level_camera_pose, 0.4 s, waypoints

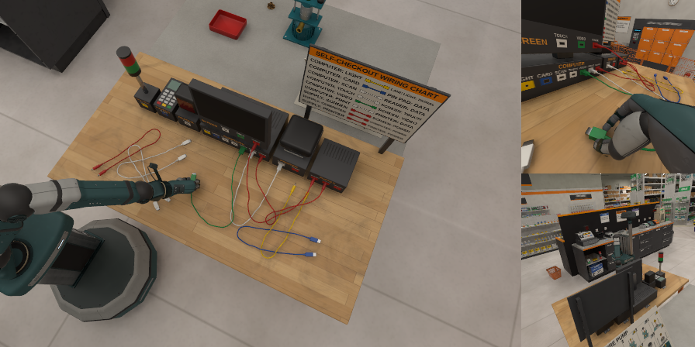R -275 1223 423, 9 85 52, 99 0 -17, 9, tips 16 30 124, 16 64 126, 6 44 74. Base. Camera 2088, 0 94 35, 100 0 0
R431806356509585552599500483009t500500500i500500500m500500500 B500500500

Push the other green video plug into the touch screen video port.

R431807356515579560597500476000t499508498i500490497m500500498
